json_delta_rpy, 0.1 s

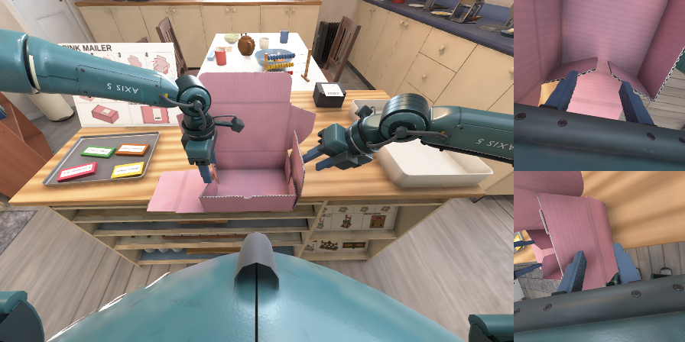R 447 -142 927, 33 47 -82, 0 -87 -49, 40. L 462 128 888, 0 2 -100, -100 2 0, 61. Base. Head 0 48. Camera 107 -1 1273, 67 0 -74, 0 -100 0

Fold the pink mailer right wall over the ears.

{"right": {"position": {"x": 4.4, "y": 8.2, "z": -1.7}, "rotation": {"roll": -4.1, "pitch": -0.2, "yaw": -0.2}, "grip": 0.46}, "left": {"grip": 0.56}}
